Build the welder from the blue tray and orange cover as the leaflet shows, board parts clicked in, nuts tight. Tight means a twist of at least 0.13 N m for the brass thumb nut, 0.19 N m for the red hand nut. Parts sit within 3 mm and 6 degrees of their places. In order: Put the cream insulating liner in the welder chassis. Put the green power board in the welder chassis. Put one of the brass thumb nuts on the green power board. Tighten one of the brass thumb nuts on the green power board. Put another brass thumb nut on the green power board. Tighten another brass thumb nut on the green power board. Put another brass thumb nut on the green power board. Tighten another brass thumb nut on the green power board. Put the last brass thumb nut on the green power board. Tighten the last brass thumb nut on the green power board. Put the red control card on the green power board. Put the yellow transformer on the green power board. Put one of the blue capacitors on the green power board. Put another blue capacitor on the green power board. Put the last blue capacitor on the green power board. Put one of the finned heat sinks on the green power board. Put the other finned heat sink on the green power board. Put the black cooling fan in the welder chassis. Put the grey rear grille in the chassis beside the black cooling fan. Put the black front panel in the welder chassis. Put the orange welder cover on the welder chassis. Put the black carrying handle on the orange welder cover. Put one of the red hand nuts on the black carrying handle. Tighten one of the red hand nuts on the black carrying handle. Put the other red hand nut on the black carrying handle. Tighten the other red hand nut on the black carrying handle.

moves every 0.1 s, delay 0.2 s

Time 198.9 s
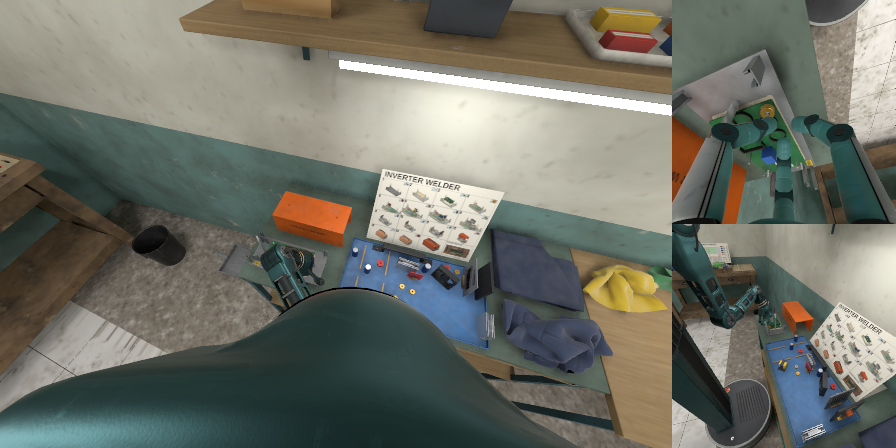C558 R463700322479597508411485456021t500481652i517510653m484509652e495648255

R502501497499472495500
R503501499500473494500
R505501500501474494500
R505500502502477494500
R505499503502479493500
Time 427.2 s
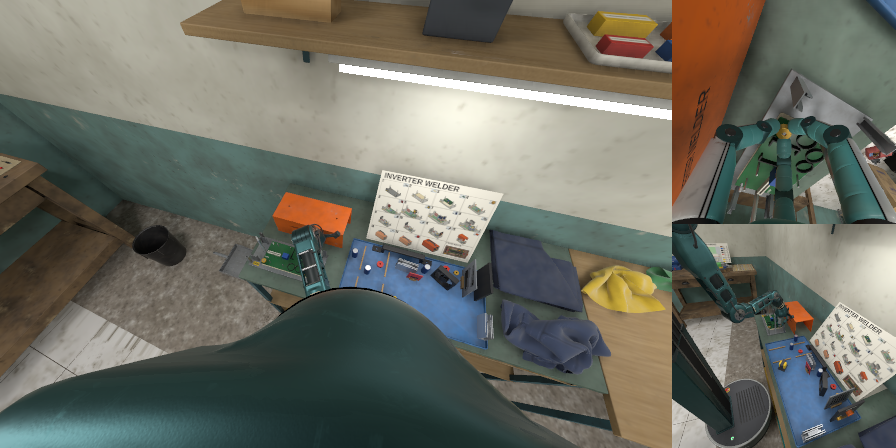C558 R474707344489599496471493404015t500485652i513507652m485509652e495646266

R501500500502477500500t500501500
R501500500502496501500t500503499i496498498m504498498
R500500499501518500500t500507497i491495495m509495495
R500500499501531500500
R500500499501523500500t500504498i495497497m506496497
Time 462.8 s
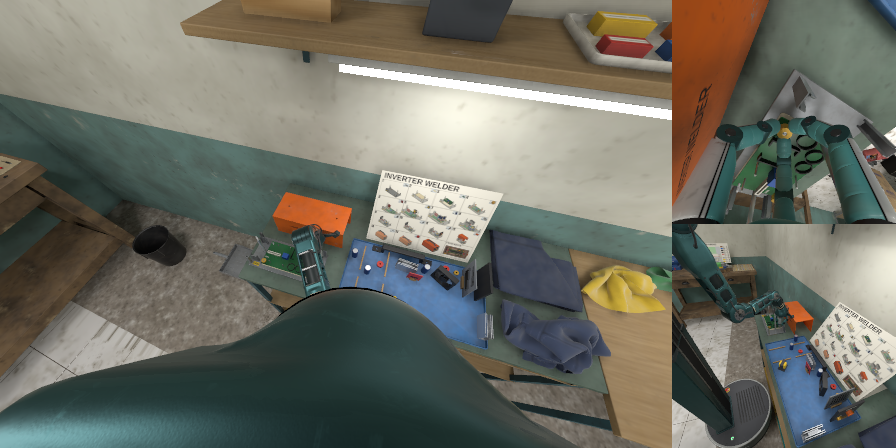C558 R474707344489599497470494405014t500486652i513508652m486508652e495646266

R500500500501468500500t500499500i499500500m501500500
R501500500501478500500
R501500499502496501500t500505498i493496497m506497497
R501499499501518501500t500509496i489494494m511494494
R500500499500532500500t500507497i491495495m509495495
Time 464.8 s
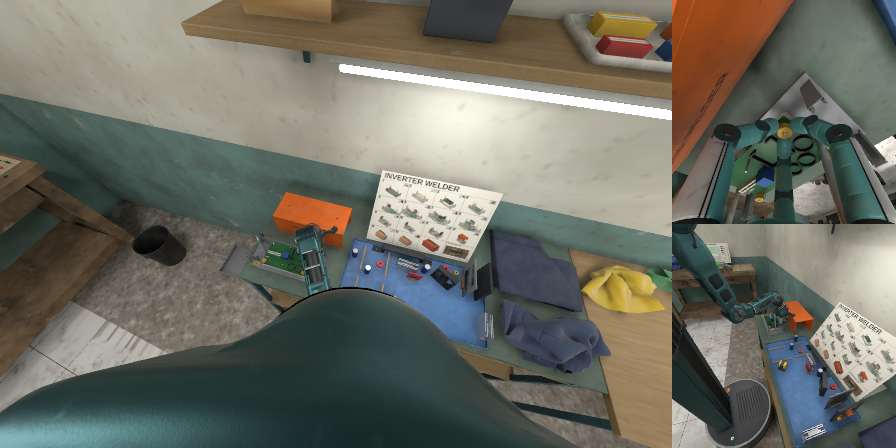C558 R474707345491599495496494400017t500484652i515509652m485509652e496646267

R500500499500532501500t500496500i503502501m498501500
R500500499501523500500t500494501i505503501m497502500
R499499499502505499500t500493501i505503501
R499500499501482499500t500497501
R500500500501468500500t500503500i498499500m501499500
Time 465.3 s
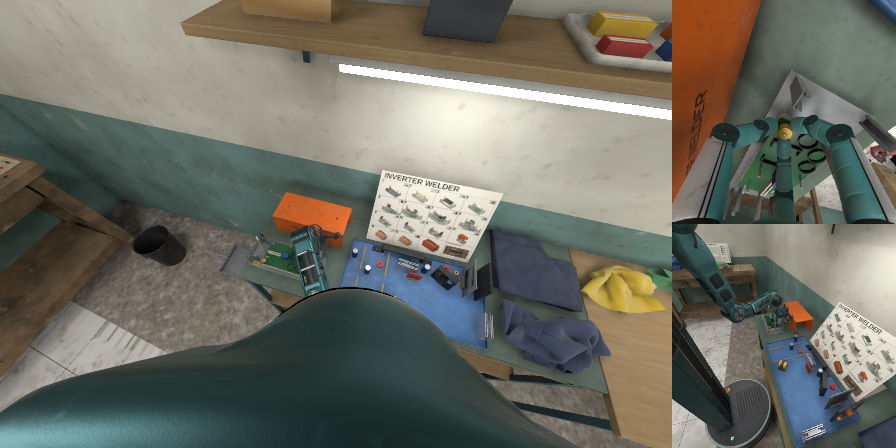C558 R474707345490599497468494405021t500481652i516509652m484509652e495646267

R502500500501477500500t500503499i497498499m502499499
R501500499502496501500t500506498i492495497m507496497
R500500499501518501500t500509496i488493494m512493494
R500500499500532500500t500509496i488493494m513493494
R499500500501523499500t500504498i493496496m509495496
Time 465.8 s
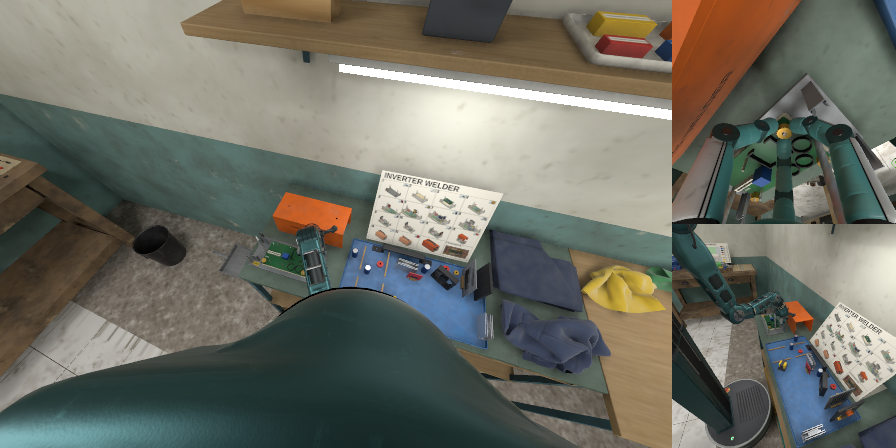C558 R474707345491599495496495400017t500483652i514508652m485509652e496646266

R499499500502504499500t500499500i500500499m502499499
R499499500502482500500t500495502i504502502m498501501
R500500500501468500500t500498501i501500500m500500501
R501500500501477500500t500503499i494497498m505497498
R501500500502496501500t500508497i489493495m510494495
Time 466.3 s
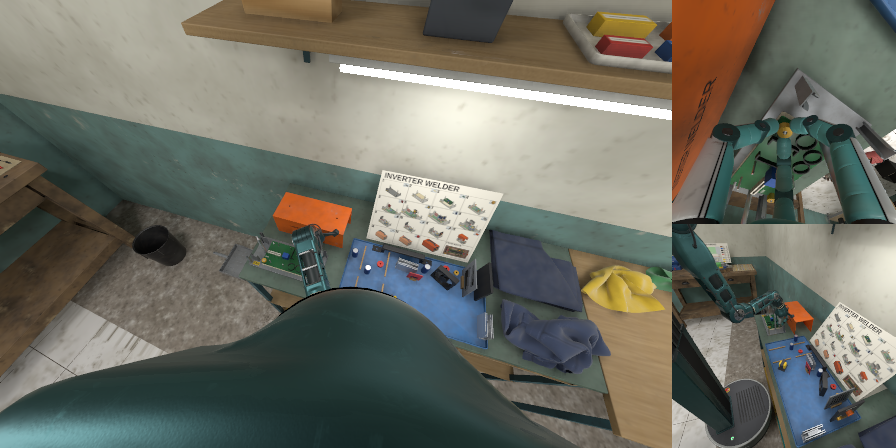C558 R474707345491599495485494401018t500483652i515509652m485508652e496646267

R501500499501518501500t500509496i487492493m513493493
R500499499501532500500t500506497i491495495m509495495
R500499500501523499500t500501500i498499499m503498499
R500499500502505499500t500498500i502501500m499500500
R500499499502482500500t500497500i502501500m499501500
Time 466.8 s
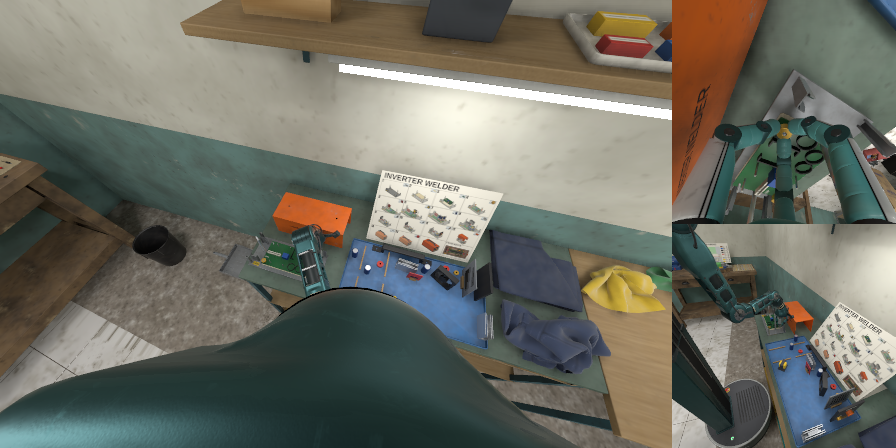C558 R474707344490599497470494405013t500486651i513507651m486508652e495646266

R500500500501468500500t500499501i499500500m502499500
R502500500501477500500t500504499i493496497m507496497
R501500499501496501500t500509497i488493494m512493494
R501500499501518501500t500509496i487493493m513492492
R500500499501532500500t500506497i490494495m511493494
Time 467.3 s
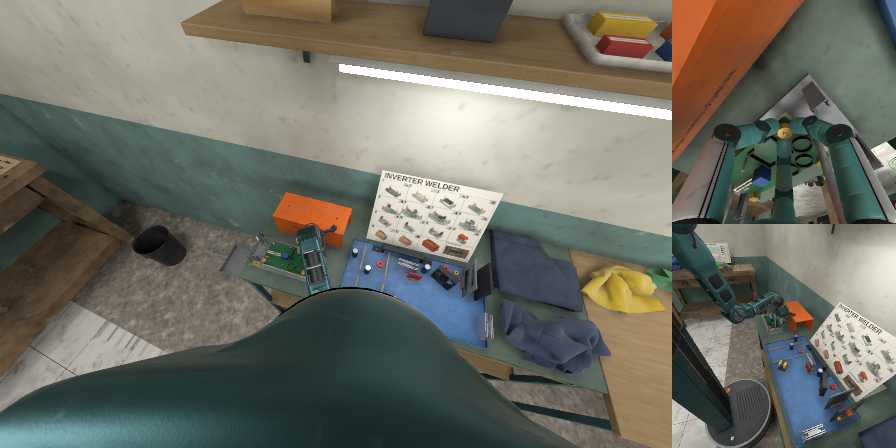C558 R474707345491599495498494400015t500485651i514508651m486508652e496646266

R500500499501524499500t500506497i490494495m513493493
Rt500507497i489494494
R500499499501502500500i488493494
hold
R500500500501500500500t500505498i491495496m510494495
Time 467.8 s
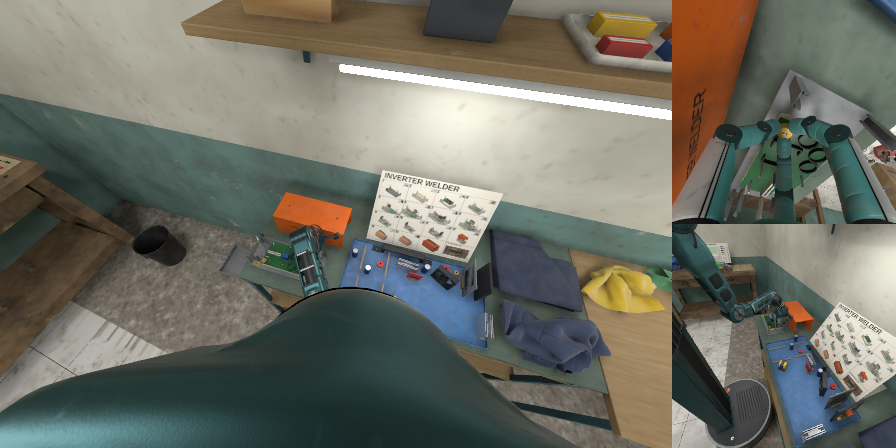C558 R474707345490599498466495406013t500486651i513508651m487508652e495646267

R500500500501499500500t500502499i497498498m503498498
R500500499501495500500t500499500i501500500m499500500
R500500500500480500500t500498500i501501500m499501500
R500500500500468500500i499500500m501499500
R501500500501477501500t500504499i493496497m507496497
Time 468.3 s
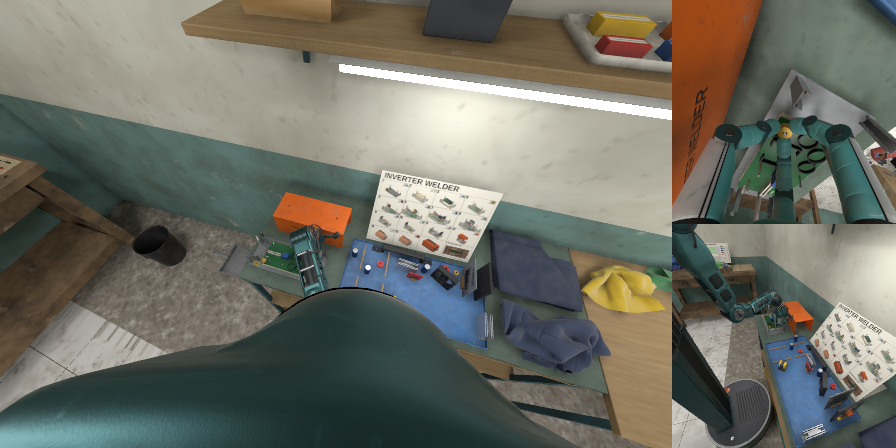C558 R474707345490600497473495404015t500485651i514508652m486508652e495646267

R501500499502496501500t500509497i488493494m512493494
R501500499501518501500t500510496i487493493m513492492
R501500499500532501500t500505498i493496497m509495496
R500499499501523500500t500501499i498499499m503498499
R500499499502505499500t500498500i501501500m499500500
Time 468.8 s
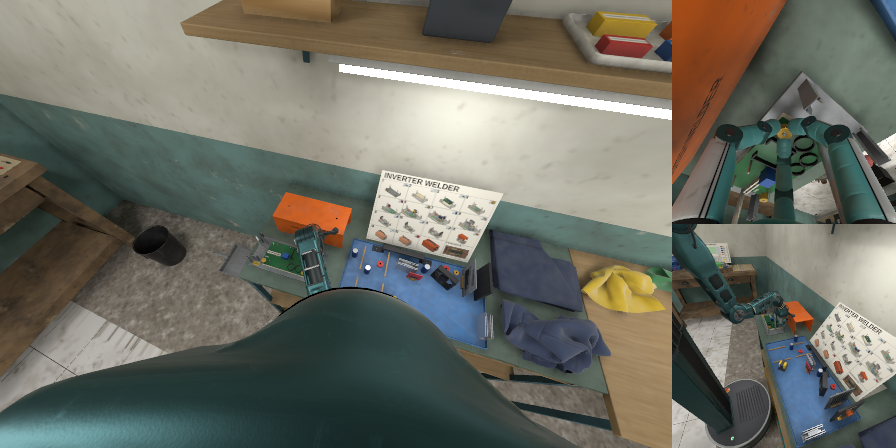C558 R474707345490599496480494402013t500487651i513507651m486508652e496646266

R500500499501482499500t500498500i501501500m499501500
R500500500501468500500i499499499m502499499
R501500500501477500500t500504499i493496497m507496497
R501500499502496500500t500508497i488493495m512493494
R501500499501518500500t500508497i489494495m512493494
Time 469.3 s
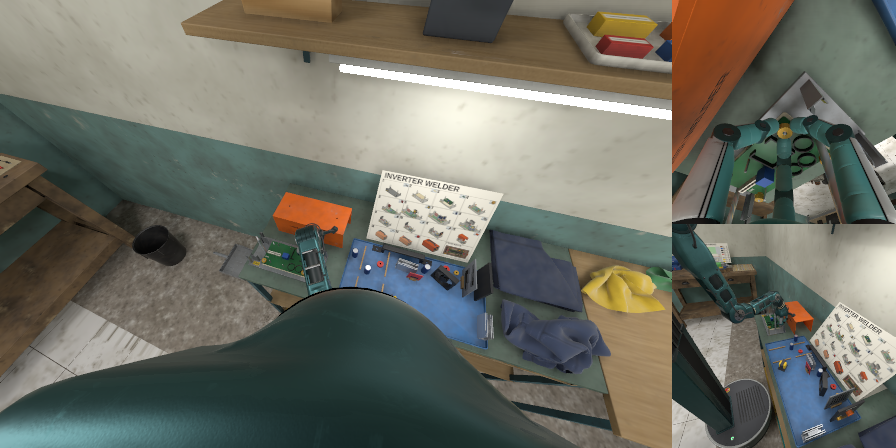C558 R474707345491599494496494400016t500484651i515508652m485508652e496646267

R500500499501532501500t500506497i492495496m510494495
R500500499501523500500t500501500i498499499m503498499
R500499499501504499500t500498500i501501500m499500500
R500499500502482499500t500498500i502501500m499501500
R500500500502469500500t500499501i500500501m501499500
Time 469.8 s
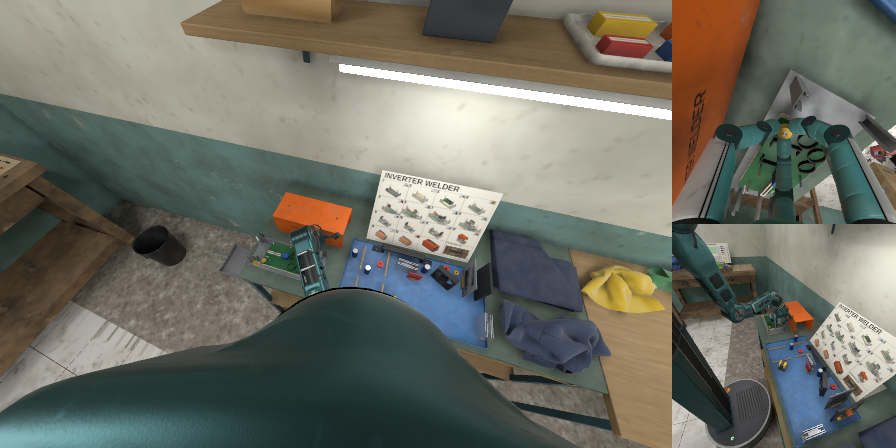C558 R474707344489599497468494405014t500486651i513508652m486508652e495646267

R501500500501478500500t500502500i496498499m505497498
R501500499501495501500t500506498i490495496m510494496
R501500499501517501500t500508496i488493493m512493493
R501500499501532500500t500504498i494497497m507496497
R500500499501523500500t500501500i499499500m502499499
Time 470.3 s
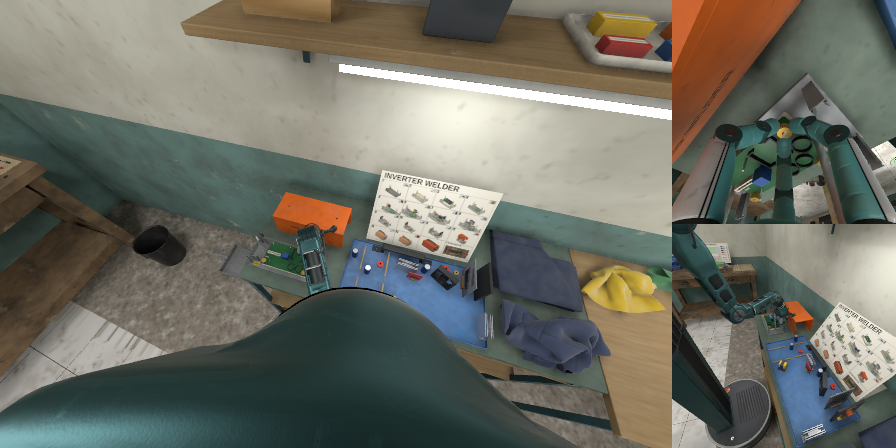C558 R474707345491599495493494400014t500485652i513508652m486508652e496646266

R500499499502505500500t500498501i502501501m499500500
R500499499501482499500t500497500i502501500m498501500
R500500500501468499500t500501500i499500500m501500500
R501500500502477500500t500501500
R501500499502496501500t500502499i495497498m504497498
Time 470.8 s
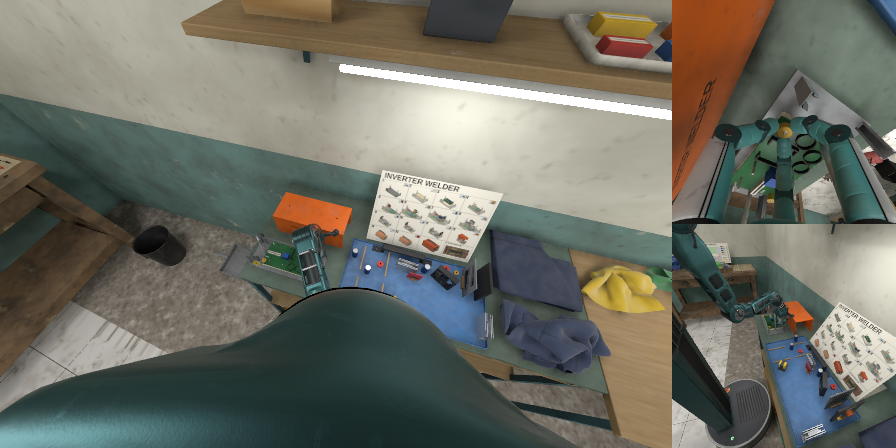C558 R474707345491599495485494401018t500484652i515509653m485509652e495646267

R501500499501518501500t500505497i491495495m509495495
R500500499500532501500t500507497i489494494m511493494
R499500499501523500500t500504498i494496496m508495495
R499499500502504499500t500498500i500500499m502499498
R499499500502482499500t500495501i504502501m498501500
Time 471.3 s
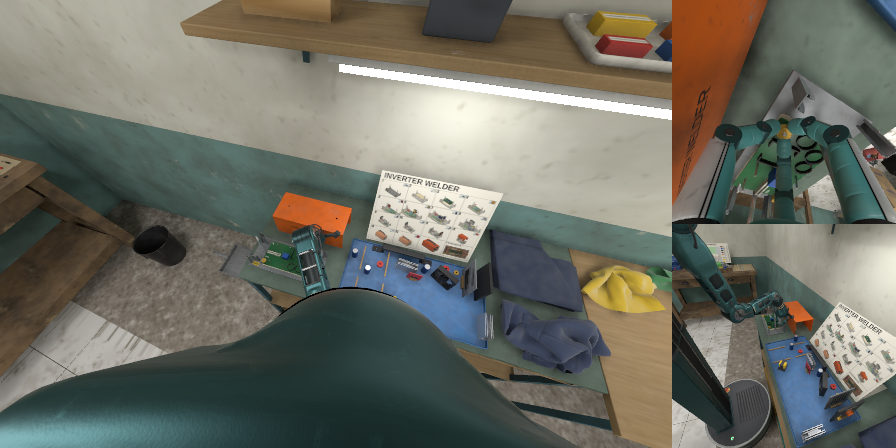C558 R474707344489599497469493405013t500486651i512507652m485508652e495646266

R500499500502469500500t500499501i499500500m501499500
R501500500501477500500t500505499i493496497m507496497
R501500499501495500500t500510496i487493494m512493494
R501500499501518501500t500509496i487492493m513492493
R501500499501532501500t500505498i492496496m508495496
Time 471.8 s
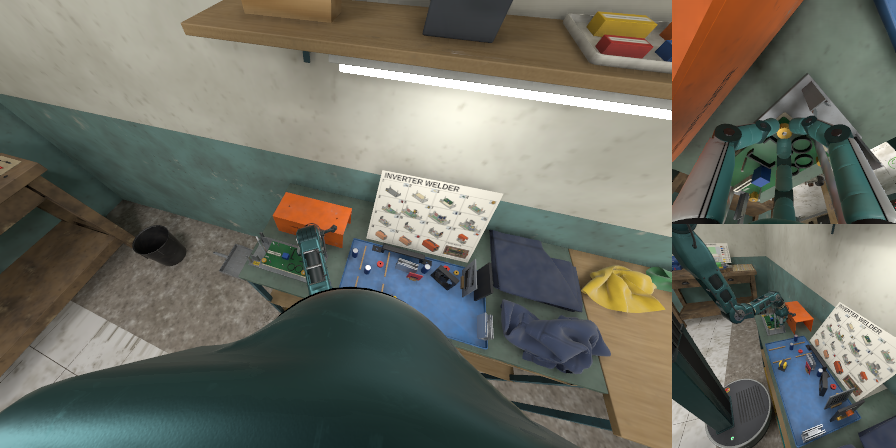C558 R474707345491599494498494400014t500485651i513508652m486508652e496646267

R500500499501523500500t500501500i498499499m503498499
R500499499501505499500t500499500i501501500m499500500
R500499500501482499500t500498500i502501500m499501500
R500500500502468500500t500499501i500500501m501499500
R501500500502477500500t500502500i496498499m504498499
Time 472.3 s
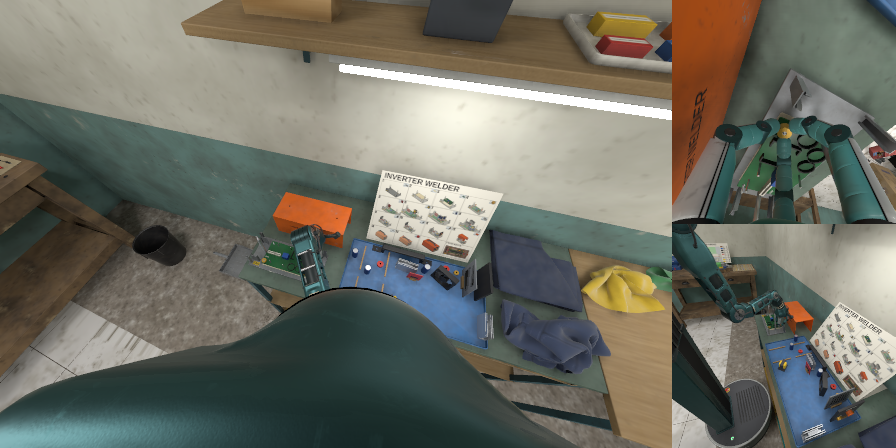C558 R474707345490599496473494404016t500485652i514508652m485509652e495646267

R501500500501496500500t500507498i491495496m509495496
R500500499501518500500t500509496i489494494m512493494
R500500499501532500500t500504498i495497497m507496497
R500500499501523500500t500500499i499499500m502499499
R500499499501504500500t500498500i501501500m499500500
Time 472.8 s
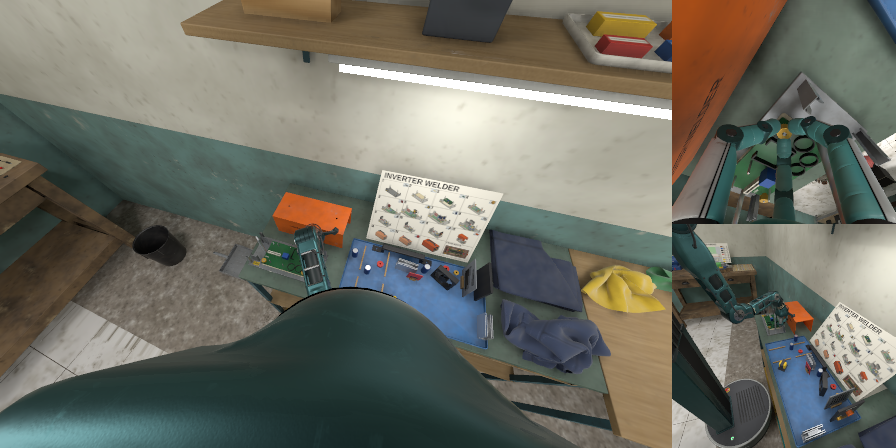C558 R474707345490599496480494402013t500486652i513507652m485508652e496646266

R500499499501482500500t500497500i502501500m498501500
R500500500501468500500t500499501i500500501m501499500
R501500500502477500500t500502499i496497498m505497498
R501500500502496500500t500507497i490494495m510494495
R500500499501518500500t500510495i486492492m514492492
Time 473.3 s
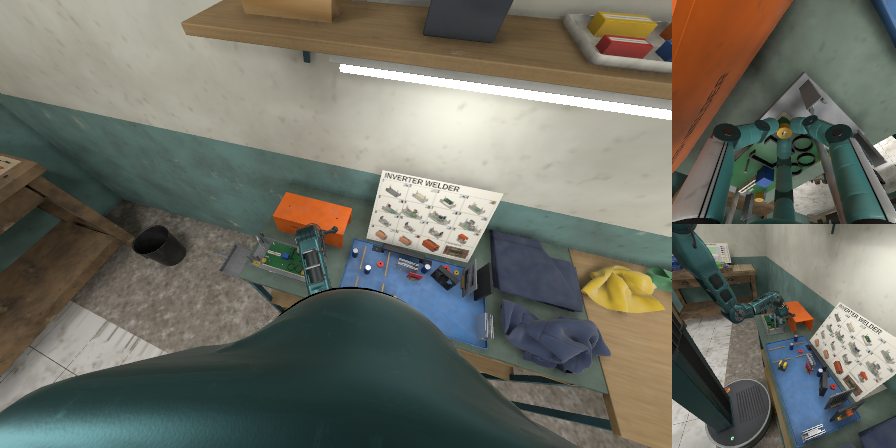C558 R474707345491599494496494400017t500484652i515508653m485509653e496646267

R500500499501532500500t500506498i492495496m510494495
R500499500501524500500t500506498i492495496m511493494
Rt500506497i490494494m513493493
Rt500505498i491495495m511494494
Rt500503499i493496497m508495496
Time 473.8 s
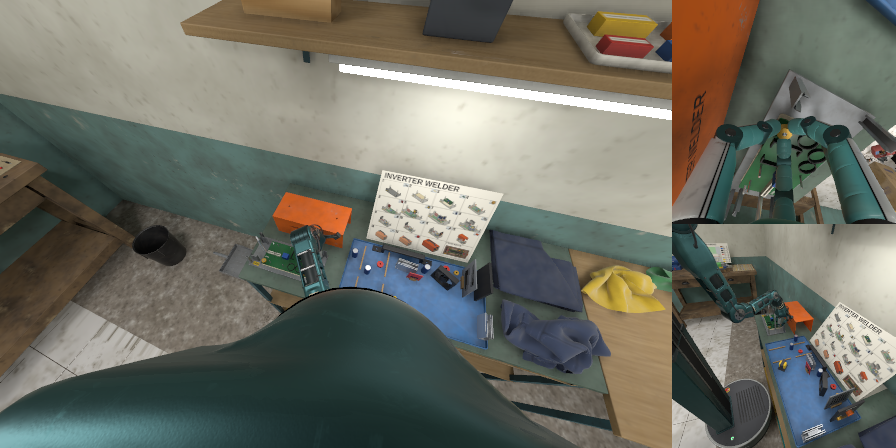C558 R474707345489599497466494406013t500487651i512507652m485508652e495646267

Rt500502499i495498498m506497497
Rt500501499i498499499m502499499
R499500499501496500500t500500499i500500499m499500500
R499500499501480500500t500499500i501500500
R500500500501468500500t500499501i499499500m501499500
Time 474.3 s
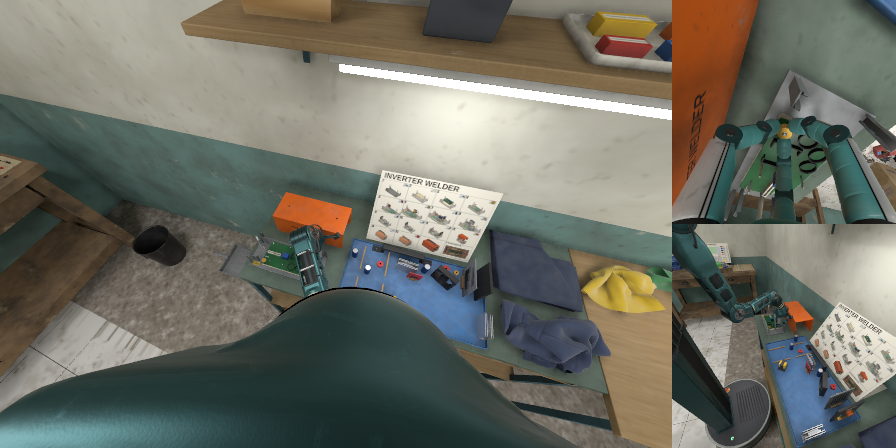C558 R474707345490599498466494406014t500486651i513508652m485509652e495646267

R501500499501477501500t500503499i494496497m506497497
R501500499501495501500t500507497i489494495m510494495
R500500499501518500500i489494494m511494494
R500500499501532500500t500505498i492495496m508495496
R500500499501523500500t500501500i498499499m503498499
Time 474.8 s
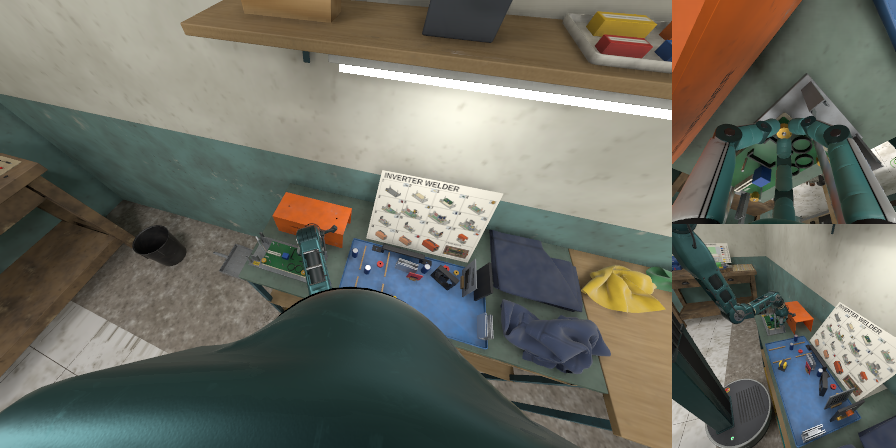C558 R474707345491599495497494400014t500485651i513507652m486508652e496646266

R500499499502505500500t500498500i501501500m499500500
R499500499501482500500t500498500i502501500m499501500
R500500500501468500500t500499501i500500501m501499500
R501500500502477500500t500502500i496497499m504498499
R501500499502496500500t500507498i490494496m509495496
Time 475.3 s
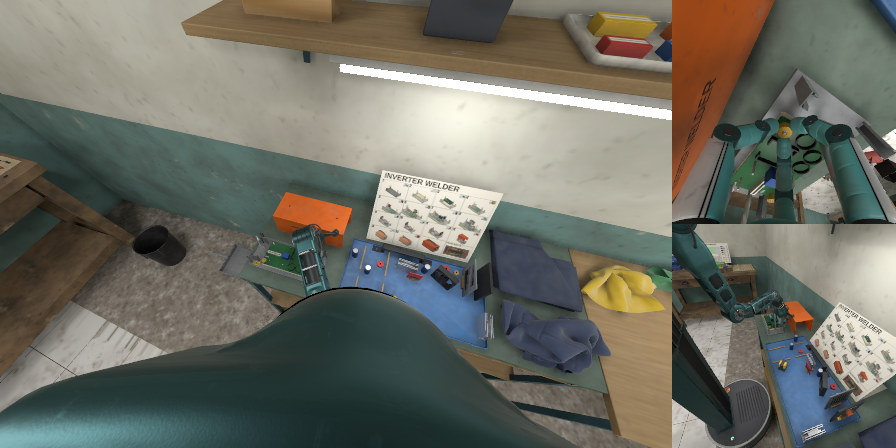C558 R474707345491599495485494401017t500484652i515509652m485509652e496646267

R501500498501518501500t500508496i488493493m511493494
R500500499500532501500t500504498i494497497m506496497
R500500499501523500500t500501500i499500500m502499499
R500499499502504499500t500498501i502501501m499500500
R500500499501482499500t500497500i502501500m499501500
